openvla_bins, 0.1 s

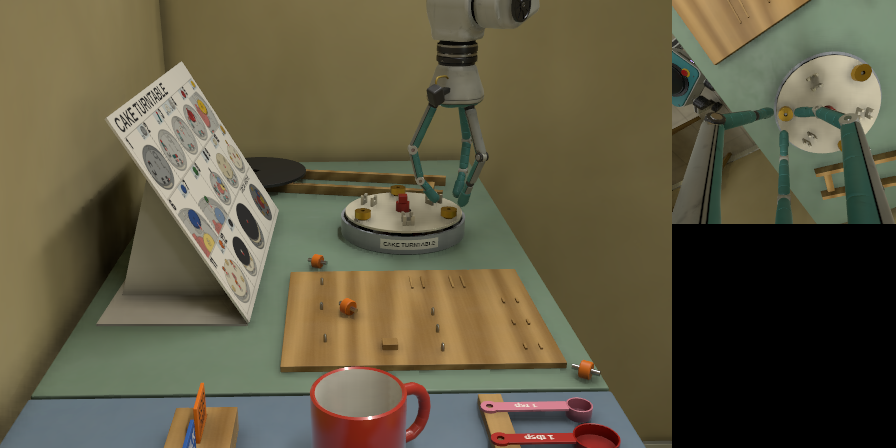R 180 -46 1217, 1 94 34, -52 -29 80, 37, tips 0 -25 200, 21 13 199, -21 12 200. Base. Camera 459, -1 -94 -35

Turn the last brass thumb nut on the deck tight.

127 129 128 128 107 121 54 128 128 128 128 128 128 128 128 128 128 128 128
